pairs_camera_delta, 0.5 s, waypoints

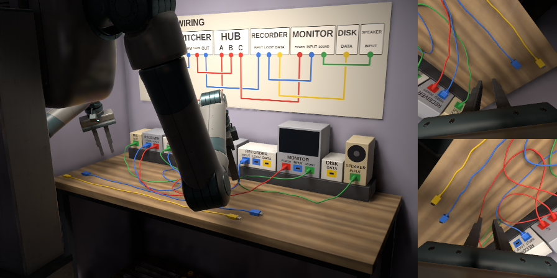R 82 112 1301, 27 85 45, -10 -44 89, 30. L -415 46 1613, 12 84 52, -92 29 -25, 29. Base. Camera 515, -3 -97 -24

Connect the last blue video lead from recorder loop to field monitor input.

R: position x=+56 y=+67 z=-126 rotation rx=-1.0 ry=+35.1 rz=+8.6 | L: position x=-81 y=+50 z=-42 rotation rx=-0.8 ry=-35.7 rz=-7.1 | base forward=+0 left=+0 turn_left=+0.0
